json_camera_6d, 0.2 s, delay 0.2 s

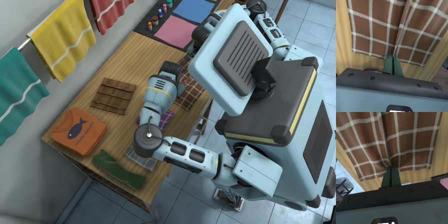R 150 -225 1256, 2 48 88, -81 -50 29, 3. L 17 -64 1170, 2 47 88, 83 49 -27, 3. Base. Camera 1811, -2 -48 -88
{"right": {"position": [0.150, -0.225, 1.256], "rotation": [-0.582, 0.720, -0.378, -0.813, -0.505, 0.290], "gripper": 0.003}, "left": {"position": [0.017, -0.064, 1.170], "rotation": [0.559, -0.737, 0.379, 0.829, 0.488, -0.274], "gripper": 0.003}, "base": [0.000, 0.000, 0.000]}

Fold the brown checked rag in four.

{"right": {"position": [0.147, -0.235, 1.243], "rotation": [-0.575, 0.724, -0.381, -0.818, -0.498, 0.287], "gripper": 0.004}, "left": {"position": [0.015, -0.073, 1.156], "rotation": [0.552, -0.737, 0.389, 0.834, 0.481, -0.272], "gripper": 0.004}, "base": [0.000, 0.000, 0.000]}
